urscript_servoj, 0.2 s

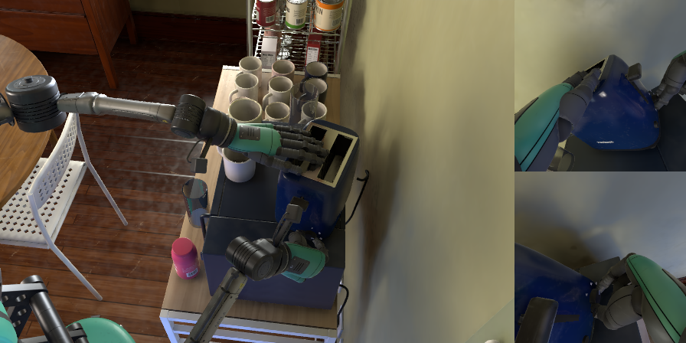R joints 27 29 -10 100 19 -73 105, 623 -278 270, 61 55 -57, 39 -84 -38, 7, tips 11 31 124, 16 61 125, 6 45 63, -10 43 55, -22 42 51. L joints 82 5 -74 65 -128 45 -154, 632 -157 357, 27 -23 -93, -72 59 -36, 30, tips 55 -104 75, 26 -143 97, 4 -154 102, -17 -145 98, -40 -123 85. Torso joints 322. Camera 241 -588 1105, 38 48 -79, 79 -62 0
servoj([0.4751, 0.5021, -0.1683, 1.7395, 0.3375, -1.2772, 1.8343]) # right
rq_move(237) # right
set_thumb([0.011, 0.031, 0.124]) # right
set_index([0.016, 0.061, 0.125]) # right
set_middle([0.006, 0.045, 0.063]) # right
set_ring([-0.010, 0.043, 0.055]) # right
set_little([-0.022, 0.042, 0.051]) # right
servoj([1.4354, 0.0902, -1.2868, 1.1420, -2.2345, 0.7818, -2.6897]) # left
rq_move(176) # left
set_thumb([0.055, -0.104, 0.075]) # left
set_index([0.026, -0.143, 0.097]) # left
set_middle([0.004, -0.154, 0.102]) # left
set_ring([-0.017, -0.145, 0.098]) # left
set_little([-0.040, -0.123, 0.085]) # left
set_torso([0.322])

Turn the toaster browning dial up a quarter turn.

servoj([0.5164, 0.4788, -0.1116, 1.6717, 0.4744, -1.3346, 1.8178]) # right
rq_move(255) # right
set_thumb([0.018, 0.059, 0.113]) # right
set_index([0.020, 0.036, 0.114]) # right
set_ring([-0.011, 0.044, 0.055]) # right
servoj([1.4392, 0.0681, -1.2921, 1.0964, -2.1867, 0.8103, -2.7291]) # left
rq_move(217) # left
set_index([0.026, -0.140, 0.101]) # left
set_middle([0.006, -0.141, 0.113]) # left
set_ring([-0.017, -0.142, 0.102]) # left
